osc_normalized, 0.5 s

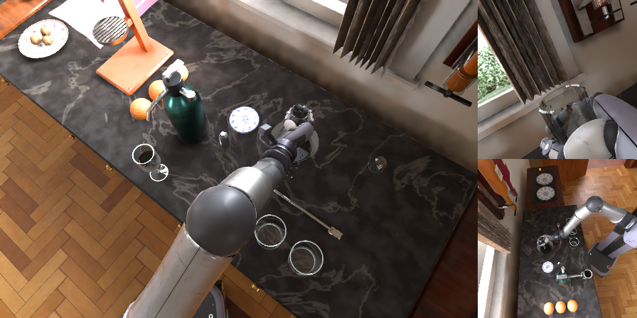R 543 -521 151, 96 0 -28, 0 -100 0, 0, tips 13 33 101, 18 51 103, 3 40 102, -11 54 101. Camera 137 -369 830, 40 1 -92, -13 -99 -6

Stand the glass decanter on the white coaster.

[0.277, 0.173, 0.279, -0.005, -0.069, 0.248, 1.00, 0.000, 0.000, 0.000, 0.000, 0.000, 0.000, 0.000, 0.000, 0.000, 0.000, 0.000, 0.000]
